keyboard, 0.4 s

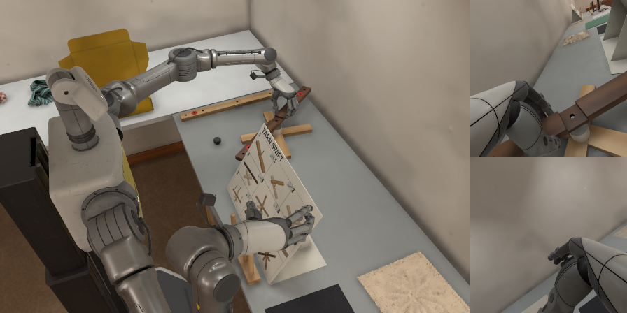R 52 669 545, 26 43 87, 96 0 -29, 104, tips 9 -10 133, 25 112 135, 7 113 135, -11 113 131. L 134 1037 1344, -6 98 -18, -81 6 58, 34, tips 14 -24 134, 24 -74 136, 6 -74 135, -11 -74 131. Base. Camera 1125, -4 69 73, 100 6 0

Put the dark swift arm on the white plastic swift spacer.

L> f4 x15
